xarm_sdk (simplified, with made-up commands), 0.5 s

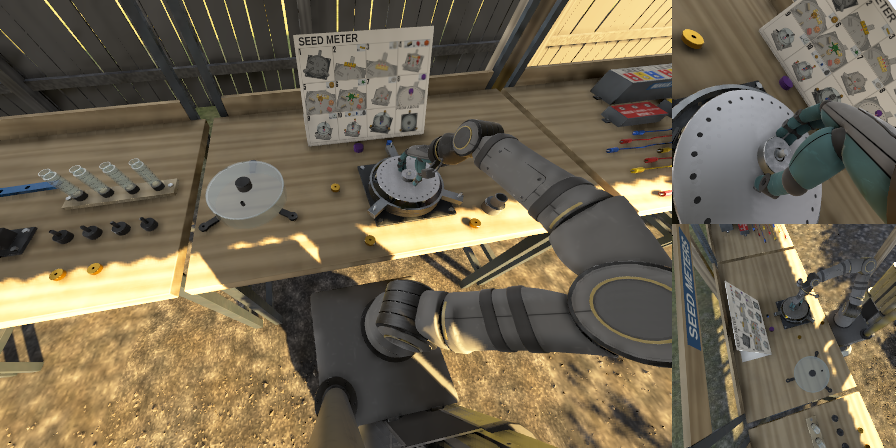R 410 -130 66, 2 0 -100, 96 27 2, 48, tips 13 8 105, 20 68 105, 6 68 106. Base. Head -10 58. Camera 7 146 520, 52 -9 -85, -17 -98 0
arm.set_servo_cartesian([409.8, -129.5, 66.2, 178.7, 0.2, 105.6])
arm.set_gripper_position(502)
arm.move_thumb(12.8, 8.0, 104.6)
arm.move_index(19.8, 68.3, 105.4)
arm.move_middle(5.6, 68.2, 105.7)
base.move(0.0, 0.0, 0.0)
head.move(-10.0, 58.1)

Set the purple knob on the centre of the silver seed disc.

arm.set_servo_cartesian([409.9, -129.6, 89.9, 178.6, 0.2, 105.6])
arm.set_gripper_position(742)
arm.move_thumb(12.9, -2.2, 104.5)
arm.move_index(19.8, 81.0, 105.4)
arm.move_middle(5.6, 80.9, 105.7)
base.move(0.1, 0.2, 0.0)
